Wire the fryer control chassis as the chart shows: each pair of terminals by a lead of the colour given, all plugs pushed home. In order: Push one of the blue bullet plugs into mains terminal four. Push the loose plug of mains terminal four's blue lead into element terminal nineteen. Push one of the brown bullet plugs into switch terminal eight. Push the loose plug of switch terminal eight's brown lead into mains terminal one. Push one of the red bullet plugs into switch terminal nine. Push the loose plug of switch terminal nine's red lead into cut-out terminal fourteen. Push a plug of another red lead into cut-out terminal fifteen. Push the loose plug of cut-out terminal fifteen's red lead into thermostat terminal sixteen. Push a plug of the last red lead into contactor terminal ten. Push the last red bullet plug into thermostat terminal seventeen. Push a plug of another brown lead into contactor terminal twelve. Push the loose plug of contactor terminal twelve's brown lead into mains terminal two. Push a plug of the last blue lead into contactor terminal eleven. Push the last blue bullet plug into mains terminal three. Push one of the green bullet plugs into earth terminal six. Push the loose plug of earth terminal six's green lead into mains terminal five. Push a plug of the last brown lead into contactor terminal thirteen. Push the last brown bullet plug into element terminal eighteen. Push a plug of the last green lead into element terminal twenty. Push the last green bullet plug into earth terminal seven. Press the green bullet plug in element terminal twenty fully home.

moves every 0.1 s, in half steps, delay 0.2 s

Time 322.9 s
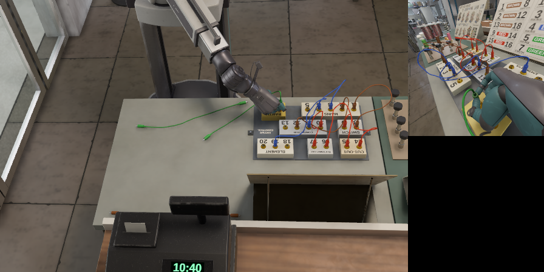C550 R536860579553573542550513414000t515537603i519559604m507532570r492529564l483531556e482813601

hold
hold
R499500498503500500500
R496506495512500505500t500504497i501493496m500500501
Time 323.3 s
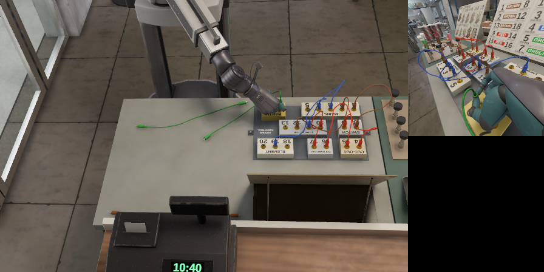C550 R536860579554573542550512414000t516537603i519559604m507532569r492529564l483531556e481814602

R493510495522500511500
R495510497518500509500
R497510497
R499510498
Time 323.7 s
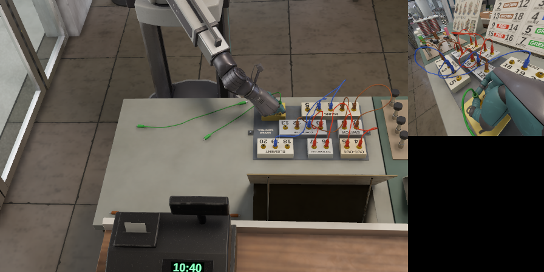C550 R536861579551571548549522416000t516537603i519559604m507532570r492529564l483531556e482814598

R499510498i502492496
R500510500t500506496i502491495
Rt500508495i502490494
Rt500509494i501489494
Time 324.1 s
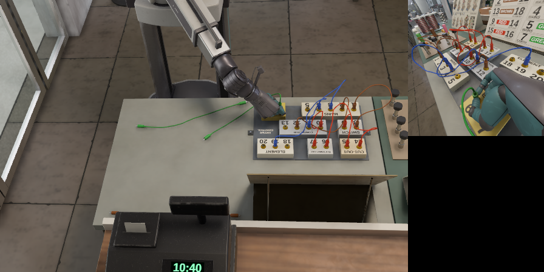C550 R535863579550571550549525416000t516537603i519558604m507532570r492529564l483531556e483815597

Rt501511493i502488493
Rt501512492i501487492
hold
hold
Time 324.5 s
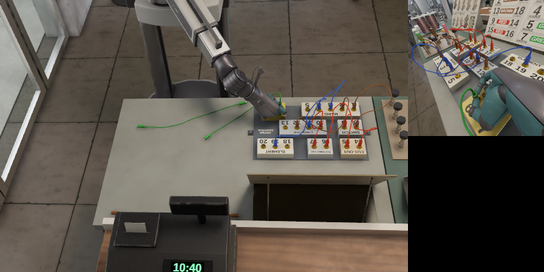C550 R535863579550571550549525416000t516537603i522557603m507532570r492529564l483531556e483815597

hold
hold
R497508500
R497512500
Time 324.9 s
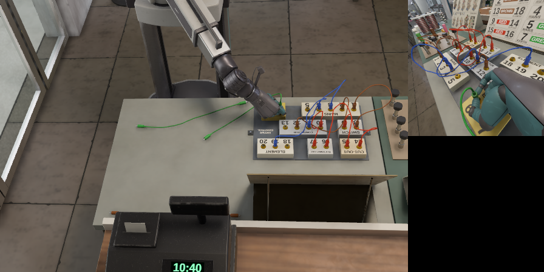C550 R536863579550571550549525416000t516537604i520557603m507532570r492529564l483531556e483815597

R497512500
hold
Rt501513490i501489494
hold
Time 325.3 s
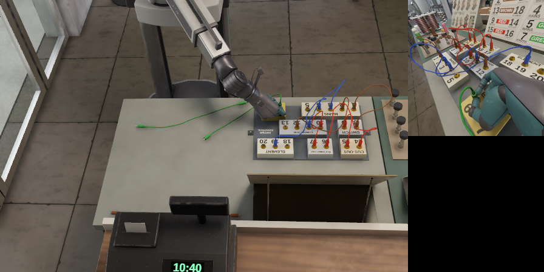C550 R535864579550571550549525416000t516537604i520557602m507532570r492529564l483531556e483816597

hold
hold
hold
Rt501510492i500492496
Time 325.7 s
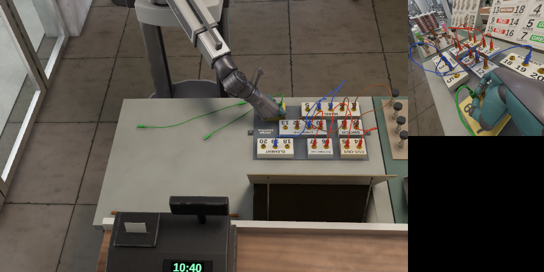C550 R535865579550571550549525416000t516537604i521557602m507532570r492529564l483531556e483816597

R500502500t500504498i500497499r500500499
R501500502t500499500i501500500r500500501
Ri500501500r499500500
Rt500498500r500500499
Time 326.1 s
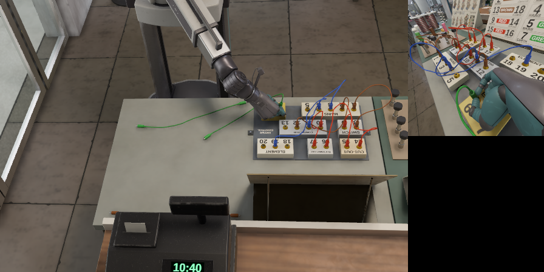C550 R535864579550571550549525416000t516537604i520557603m507532570r492529564l483531556e483816597

Ri500502501r500500499
Rt500496500i500504501
Rt501493501i499508502m500501505r500500503l500500503
Rt501495501i498508502m500502510r499501506l500500505
